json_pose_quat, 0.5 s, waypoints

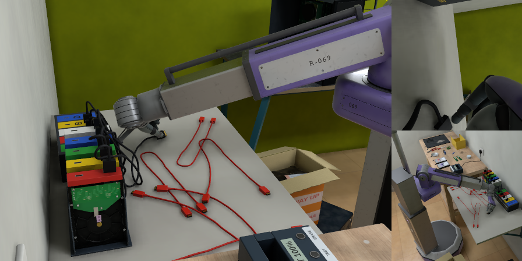R 374 -522 31, -70 -3 -71, -14 -98 17, 6, tips 15 30 122, 15 65 122, 6 36 87, -9 31 78, -18 32 71. Base. Camera 971 517 604, -52 -74 -43, -82 57 2
{"arm": {"position": [0.374, -0.522, 0.031], "rotation": [0.053, 0.920, -0.096, -0.375], "gripper": 0.006, "thumb": [0.015, 0.030, 0.122], "index": [0.015, 0.065, 0.122], "middle": [0.006, 0.036, 0.087], "ring": [-0.009, 0.031, 0.078], "little": [-0.018, 0.032, 0.071]}, "base": [0.000, 0.000, 0.000]}

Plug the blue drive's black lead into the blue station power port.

{"arm": {"position": [0.370, -0.526, 0.021], "gripper": 0.005, "thumb": [0.015, 0.031, 0.122], "index": [0.016, 0.065, 0.122], "ring": [-0.009, 0.031, 0.077]}}
